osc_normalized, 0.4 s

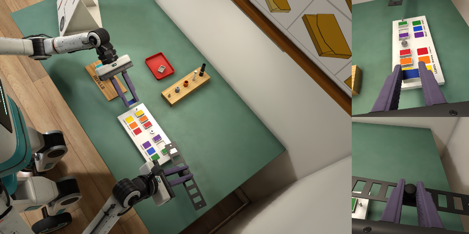R 598 -365 108, 82 6 -57, 7 -100 0, 21. L 522 -24 83, 17 -78 -61, -98 -19 -2, 31. Camera 381 -543 1080, 25 36 -90, 91 -40 9

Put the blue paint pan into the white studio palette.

[0.000, 0.000, 0.000, 0.000, 0.000, 0.000, 0.82, 0.139, -0.531, 0.030, 0.065, -0.031, -0.019, 0.61]
